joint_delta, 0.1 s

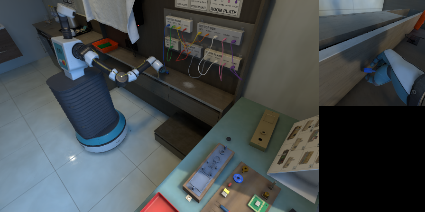R joints 25 56 83 85 -60 -134, 586 -525 770, 84 -22 -49, -1 91 -42, 17, tips 15 25 125, 15 70 126, 7 43 74, -10 40 66, -21 39 60. Torso joints 202. Base. Camera -488 -1435 1643, 53 51 -68, 65 -76 -7

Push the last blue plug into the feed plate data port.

R500500500500500501494t500506500i500494500m500500500r500500500l500500500 B500500500
